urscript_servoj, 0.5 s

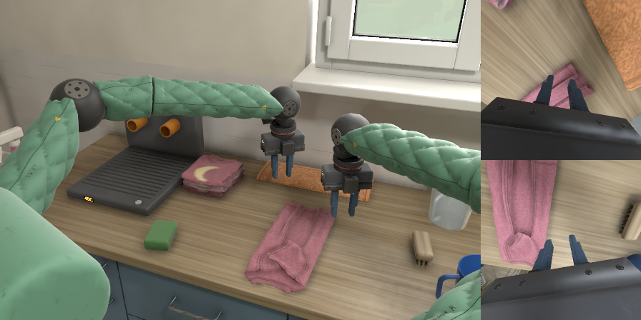R joints 122 41 -117 98 -68 82 24, 802 -219 120, 0 0 -100, 44 -90 0, 32. L joints 117 13 -117 72 -59 80 88, 915 -22 123, 0 0 -100, 62 -78 0, 29. Torso joints 512. Camera -114 -372 744, 80 37 -47, 41 -91 -2
servoj([2.1251, 0.7209, -2.0465, 1.7183, -1.1860, 1.4276, 0.4183]) # right
rq_move(181) # right
servoj([2.0356, 0.2353, -2.0458, 1.2554, -1.0358, 1.3951, 1.5343]) # left
rq_move(187) # left
set_torso([0.512])

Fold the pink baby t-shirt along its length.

servoj([2.1335, 0.6780, -2.0947, 1.6388, -1.1575, 1.4002, 0.7473]) # right
servoj([2.0424, 0.2355, -2.0689, 1.2518, -1.0168, 1.3828, 1.6962]) # left
rq_move(185) # left
